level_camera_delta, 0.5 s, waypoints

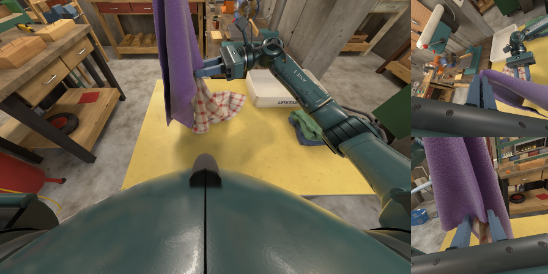R -20 224 410, -98 19 -11, -11 1 99, 30. L -90 -48 394, 64 47 61, 1 79 -62, 3. Base. Head 0 54. Camera 1323, 0 81 58, 100 0 0

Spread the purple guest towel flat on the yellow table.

R500500500500500500500 L500500500500500500498 B500500500 E500500
